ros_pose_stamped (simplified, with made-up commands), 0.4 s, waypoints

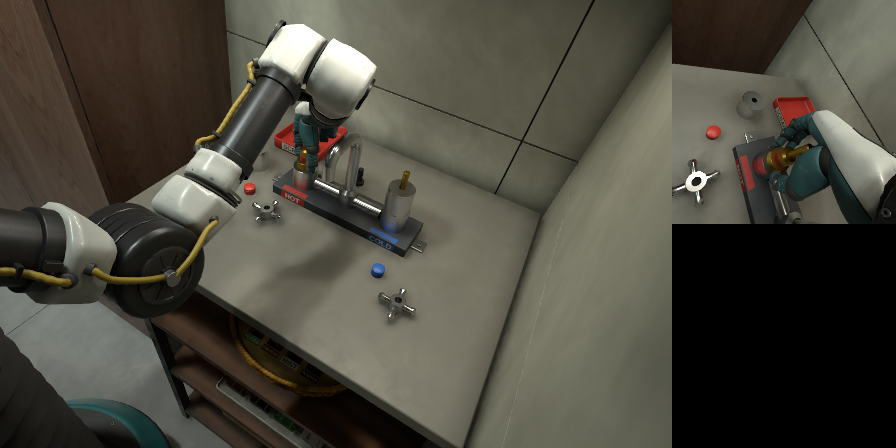R 602 -285 76, 0 0 -100, 79 62 0, 35, tips 13 22 124, 24 73 125, 6 72 125, -10 43 56, -22 41 51. Base. Camera 73 -540 500, 68 23 -70, 43 -90 11
pose: {position: {x: 0.6018, y: -0.2848, z: 0.0764}, orientation: {x: -0.438, y: -0.899, z: 0.002, w: 0.001}}
gripper: {position: 0.0347}
thumb: {thumb_x: 0.0130, thumb_y: 0.0224, thumb_z: 0.1240}
index: {index_x: 0.0243, index_y: 0.0728, index_z: 0.1252}
middle: {middle_x: 0.0058, middle_y: 0.0715, middle_z: 0.1248}
ring: {ring_x: -0.0099, ring_y: 0.0425, ring_z: 0.0559}
little: {little_x: -0.0217, little_y: 0.0414, little_z: 0.0511}
base: {forward: 0.0000, left: 0.0000, turn_left: 0.000}

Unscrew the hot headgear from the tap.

pose: {position: {x: 0.6028, y: -0.2830, z: 0.0770}, orientation: {x: -0.768, y: -0.641, z: 0.001, w: 0.002}}
gripper: {position: 0.0353}
thumb: {thumb_x: 0.0152, thumb_y: 0.0211, thumb_z: 0.1240}
index: {index_x: 0.0243, index_y: 0.0718, index_z: 0.1252}
middle: {middle_x: 0.0058, middle_y: 0.0712, middle_z: 0.1248}
ring: {ring_x: -0.0099, ring_y: 0.0402, ring_z: 0.0622}
little: {little_x: -0.0216, little_y: 0.0392, little_z: 0.0563}
base: {forward: 0.0000, left: -0.0001, turn_left: 0.000}
